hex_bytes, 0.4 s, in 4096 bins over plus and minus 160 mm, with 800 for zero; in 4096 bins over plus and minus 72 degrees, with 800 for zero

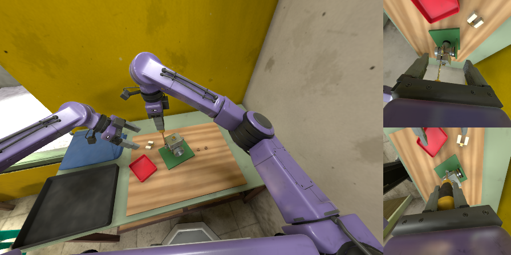R -124 363 352, 0 100 0, -18 0 98, 30. L -241 441 343, 63 76 14, -21 0 98, 85. Base. Camera 639, 0 74 67, 100 0 0

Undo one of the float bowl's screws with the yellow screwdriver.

7FB7FA7648017FFB08FFF800800800800800800179800800800
